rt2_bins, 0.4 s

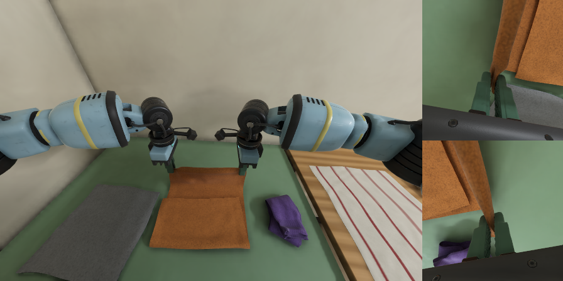R 520 -105 943, 0 1 -100, 100 -5 0, 8. L 526 140 947, 0 -1 -100, -100 5 0, 8. Base. Head 0 38. Camera 200 0 1324, 79 0 -62, 0 -100 0

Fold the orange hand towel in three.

0 83 130 141 128 128 128 238 80 131 142 128 128 128 239 128 128 128 128 128
